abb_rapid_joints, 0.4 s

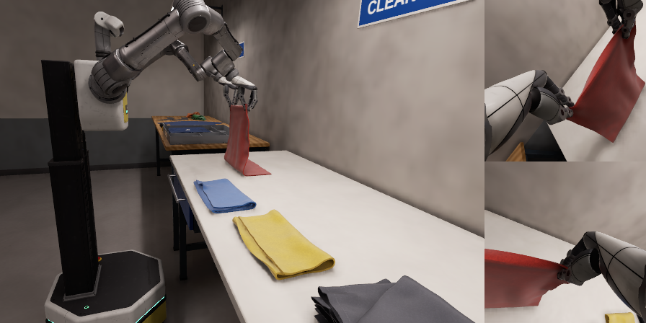R joints 121 58 -112 100 -102 63 -90, 662 -173 1138, 9 0 -100, 94 -34 8, 0, tips 17 40 135, 24 53 135, 6 54 136, -11 52 131. L joints 121 56 -118 118 63 -37 80, 662 70 1138, 9 0 -100, -90 42 -8, 0, tips 17 -41 134, 27 -55 136, 5 -53 137, -11 -51 131. Torso joints 733. Base. Camera 178 -1455 1227, 33 91 -24, 94 -33 3
T_ROB_R: MoveAbsJ [120.9,58.3,-111.5,100.3,-101.6,63.4,-89.9], vmax, fine, tool0;
T_ROB_R: g_MoveTo 0.0;
T_ROB_R: Set_thumb [16.7,39.7,135.3];
T_ROB_R: Set_index [24.4,53.4,135.4];
T_ROB_R: Set_middle [6.1,53.7,135.6];
T_ROB_R: Set_ring [-11.2,51.7,130.9];
T_ROB_L: MoveAbsJ [121.4,56.1,-118.0,118.3,62.9,-37.0,80.0], vmax, fine, tool0;
T_ROB_L: g_MoveTo 0.0;
T_ROB_L: Set_thumb [17.0,-41.2,134.5];
T_ROB_L: Set_index [27.0,-55.2,136.1];
T_ROB_L: Set_middle [4.6,-53.4,136.5];
T_ROB_L: Set_ring [-11.2,-51.1,131.4];
Set_torso [732.6];
Set_base [0.0,0.0,0.0];

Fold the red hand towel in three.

T_ROB_R: MoveAbsJ [120.9,58.3,-111.5,100.1,-101.3,63.5,-90.3], vmax, fine, tool0;
T_ROB_R: Set_thumb [20.4,73.0,120.5];
T_ROB_R: Set_index [20.4,35.6,127.8];
T_ROB_R: Set_middle [5.8,45.2,131.2];
T_ROB_R: Set_ring [-11.2,52.1,130.9];
T_ROB_L: MoveAbsJ [121.5,56.1,-118.1,118.4,63.3,-37.0,79.6], vmax, fine, tool0;
T_ROB_L: Set_thumb [21.0,-71.4,120.4];
T_ROB_L: Set_index [20.6,-36.8,127.9];
T_ROB_L: Set_middle [5.5,-42.6,130.4];
T_ROB_L: Set_ring [-11.3,-51.8,131.4];
Set_base [0.0,-0.2,0.0];
